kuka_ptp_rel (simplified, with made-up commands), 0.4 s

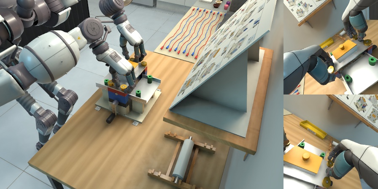R joints 129 45 -80 119 62 -91 77, 727 -98 974, 0 2 -100, 100 -10 0, 30, tips 21 33 153, 34 84 154, 9 83 154. L joints 150 48 -102 127 71 -75 77, 666 93 974, -1 2 -100, -99 10 1, 28, tips 21 -33 153, 33 -81 155, 9 -82 154. Torso joints 284. Base. Camera 1121 -715 1607, -32 65 -68, 89 45 1

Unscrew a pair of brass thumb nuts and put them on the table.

R: PTP_REL {A1 2.02, A2 -3.86, A3 -2.61, A4 -1.72, A5 0.67, A6 -9.75, A7 16.10}
R: GRIP(22.1)
R: SET_thumb({thumb_x -0.2, thumb_y 3.9, thumb_z 0.0})
R: SET_index({index_x 0.0, index_y -5.4, index_z 0.0})
L: PTP_REL {A1 -1.17, A2 2.37, A3 0.74, A4 -1.40, A5 4.43, A6 7.69, A7 -16.36}
L: GRIP(21.1)
L: SET_thumb({thumb_x 0.0, thumb_y -4.2, thumb_z 0.0})
L: SET_index({index_x 0.2, index_y -0.7, index_z -0.7})
L: SET_middle({middle_x 0.0, middle_y -0.7, middle_z 0.3})
